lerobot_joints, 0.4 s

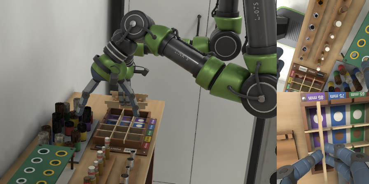R joints 1 -10 101 -34 -94 -92, 378 -271 76, -6 11 -99, 3 99 11, 0, tips 0 -7 144, 12 8 146, -12 8 147. L joints -20 -22 134 -22 -79 -147, 360 161 223, 0 0 -100, 96 26 0, 126, tips 0 75 145, 12 -74 147, -12 -74 147. Torso joints 820. Base. Camera 160 1187 675, 11 -93 -36, -99 -14 5
{"right_j1.pos": 0.8, "right_j2.pos": -10.3, "right_j3.pos": 101.4, "right_j4.pos": -33.8, "right_j5.pos": -94.1, "right_j6.pos": -92.5, "right_grip.pos": 0, "right_thumb_x.pos": 0.0, "right_thumb_y.pos": -7.0, "right_thumb_z.pos": 144.0, "right_index_x.pos": 11.5, "right_index_y.pos": 8.1, "right_index_z.pos": 146.3, "right_middle_x.pos": -11.5, "right_middle_y.pos": 8.0, "right_middle_z.pos": 146.7, "left_j1.pos": -20.3, "left_j2.pos": -21.9, "left_j3.pos": 134.4, "left_j4.pos": -22.3, "left_j5.pos": -79.2, "left_j6.pos": -146.9, "left_grip.pos": 100, "left_thumb_x.pos": 0.0, "left_thumb_y.pos": 75.2, "left_thumb_z.pos": 145.4, "left_index_x.pos": 11.5, "left_index_y.pos": -74.1, "left_index_z.pos": 146.5, "left_middle_x.pos": -11.5, "left_middle_y.pos": -74.1, "left_middle_z.pos": 146.5, "t1.pos": 820.5, "forward.pos": 0.0, "left.pos": 0.0, "turn_left.pos": 0.0}

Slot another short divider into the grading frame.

{"right_j1.pos": -11.6, "right_j2.pos": -9.3, "right_j3.pos": 99.8, "right_j4.pos": -31.1, "right_j5.pos": -102.1, "right_j6.pos": -82.8, "right_grip.pos": 0, "right_thumb_x.pos": 0.0, "right_thumb_y.pos": 10.2, "right_thumb_z.pos": 134.1, "right_index_x.pos": 11.5, "right_index_y.pos": -8.0, "right_index_z.pos": 138.1, "right_middle_x.pos": -11.5, "right_middle_y.pos": -9.0, "right_middle_z.pos": 138.3, "left_j1.pos": -20.3, "left_j2.pos": -21.9, "left_j3.pos": 134.4, "left_j4.pos": -22.3, "left_j5.pos": -79.2, "left_j6.pos": -146.9, "left_grip.pos": 100, "left_thumb_x.pos": 0.0, "left_thumb_y.pos": 75.2, "left_thumb_z.pos": 145.4, "left_index_x.pos": 11.5, "left_index_y.pos": -74.1, "left_index_z.pos": 146.5, "left_middle_x.pos": -11.5, "left_middle_y.pos": -74.1, "left_middle_z.pos": 146.5, "t1.pos": 820.5, "forward.pos": 0.0, "left.pos": 0.0, "turn_left.pos": 0.0}
